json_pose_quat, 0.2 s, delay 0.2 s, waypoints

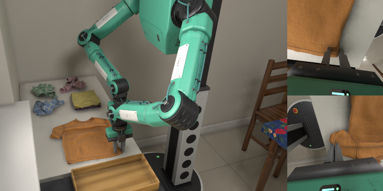R 293 9 803, 0 0 -100, 100 0 0, 2. L 357 209 795, -1 0 -100, -100 0 1, 24. Base. Camera 679 1141 1633, -36 -80 -49, -92 38 7
{"right": {"position": [0.293, 0.009, 0.803], "rotation": [0.000, 0.707, 0.708, 0.001], "gripper": 0.002}, "left": {"position": [0.357, 0.209, 0.795], "rotation": [0.006, 0.707, -0.708, -0.004], "gripper": 0.024}, "base": [0.000, 0.000, 0.000]}

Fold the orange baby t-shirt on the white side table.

{"right": {"rotation": [-0.002, 0.704, 0.711, 0.004], "gripper": 0.001}, "left": {"position": [0.357, 0.208, 0.793], "rotation": [0.003, 0.708, -0.706, -0.002], "gripper": 0.014}}
